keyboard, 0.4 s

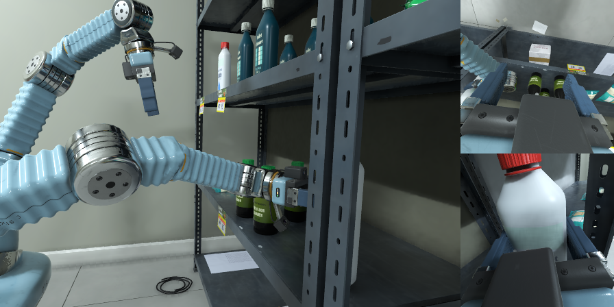R 208 133 510, 77 0 -63, -63 0 -77, 83. L -192 -27 708, 20 98 -3, -21 7 97, 94. Camera 307, 0 11 99, 100 -2 0

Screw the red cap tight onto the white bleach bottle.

R> d4 f12 s4 e1 x9
